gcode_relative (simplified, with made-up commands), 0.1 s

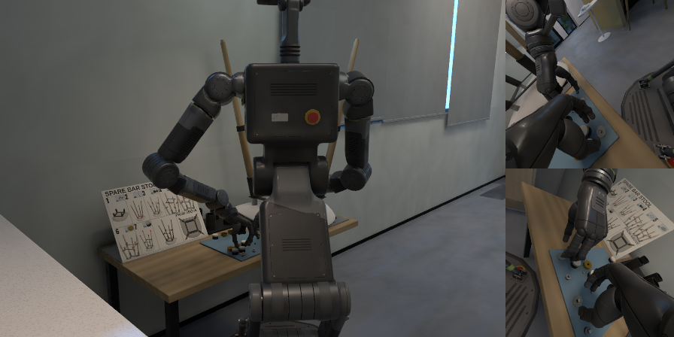R 294 57 613, 0 0 -100, 17 99 0, 35, tips 15 22 125, 24 72 126, 6 72 125, -10 40 66, -21 39 59. L 209 152 614, 0 0 -100, -50 86 0, 35, tips 15 -22 124, 24 -71 126, 7 -72 125, -10 -40 66, -21 -39 60. Base. Camera -1424 196 1266, 98 -5 -21, -5 -100 0

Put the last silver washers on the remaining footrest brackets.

T1 G91 G1 X0.1 Y-0.1 Z-10.0 A0.0 B0.0 C0.0 S35.2
T2 G91 G1 X0.2 Y-0.1 Z-10.4 A0.0 B0.0 C0.0 S34.6
